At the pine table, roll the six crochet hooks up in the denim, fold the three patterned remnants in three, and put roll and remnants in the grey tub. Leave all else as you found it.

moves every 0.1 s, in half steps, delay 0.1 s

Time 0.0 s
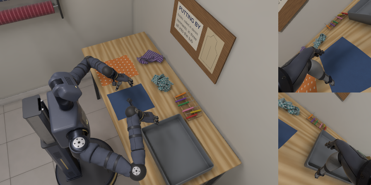C552 R513807428500600500594500534096t515488623i521606624m504606625r487607622l472604602e498780341 L473815506500600500406500466096t515512623i521394624m504394625r488393622l472396602e404800556

hold
B502500504
B507500514
B513500529
R502502506 L502502504 B519501543
B524501555
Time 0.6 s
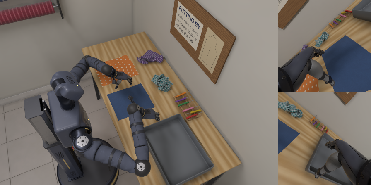C552 R516807436500600500592500539096t515488623i521606624m504606625r487607622l472604602e503780347 L471814512500600500408500461096t515512623i521394624m504394625r488393622l472396602e402800558

B528502563
L499500503 B531502569
B533502572
R499500503 B534502572
B532502571
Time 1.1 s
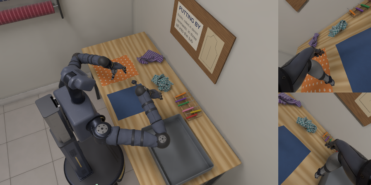C552 R522807476500600500579500561096t515488623i521606624m504606625r487607622l472604602e531780385 L460814538500600500421500439096t515512623i521394624m504394625r488393622l472396602e382800564

B530502565
B526502557
B521501546
R500498496 B515501532
L500498496 B509500518
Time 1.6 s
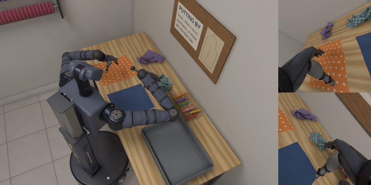C552 R519807511500600500564500577096t515488623i521606624m504606625r487607622l472604602e549780426 L446815558500600500436500423096t515512623i521394624m504394625r488393622l472396602e362800566

hold
R500500496 L503498497
L501498497
hold
R501500502
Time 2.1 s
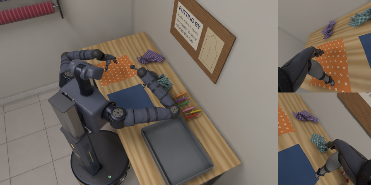C552 R519807513500600500563500578096t515488623i521606624m504606625r487607622l472604602e551780432 L444814559500600500437500422096t515512623i521394624m504394625r488393622l472396602e360800566

hold
hold
R514500496500494500500 Lt500498501i500502501m500502500r500503500l500502501
R529500492500486500500 Lt500490501i500510501m500511500r500511500l500508504
R545502488500478500500 Lt500489501i500511501m500512500r500512500l500508504
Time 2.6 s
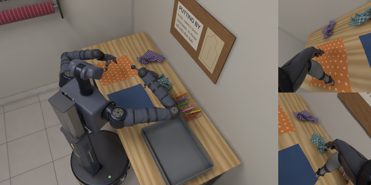C552 R521807513500600500560500580096t515488623i521606624m504606625r487607622l472604602e551780430 L444815559500600500437500422096t515510624i521396625m504395625r488396622l472397603e360800566

R555506486500472500500 Lt500488500i500512500m500512500r500512500
R561508485500470500500 Lt500494501i500501500m500501500r500505500l501504502
R561510485500468500500 Lt500480500i500509501m500505500r500504500l500505502
R561512485503468501500 Lt500495500i500502500m500501500l500504502
R559516486503470501500 Lt501485499i500509500m500505500l500502501
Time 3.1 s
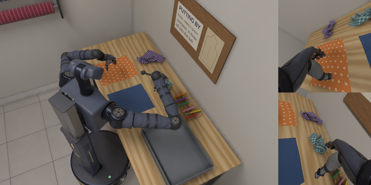C552 R536809509500600499536501593096t515488623i521606624m504606625r487607622l472604602e552783414 L444814559500600500437500422064t515489625i521411626m504409625r488409622l472407608e360800566

R559516486500470500500 Lt500508499i500498499m500501500
R560518488499470498500 Lm500501500
R558522489500470500500 Lt499510500
R557522487500468500500 Li500499500
R557522487502468499500
